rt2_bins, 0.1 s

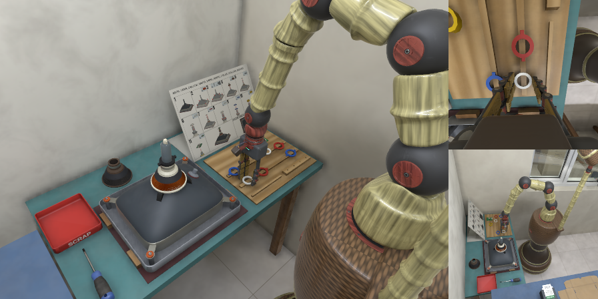R 486 -126 28, 0 0 -100, -98 18 0, 41. Base. Camera 81 609 834, 45 -63 -63, -79 -61 5

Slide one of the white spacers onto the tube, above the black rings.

0 129 129 136 128 128 128 193 128 128 128
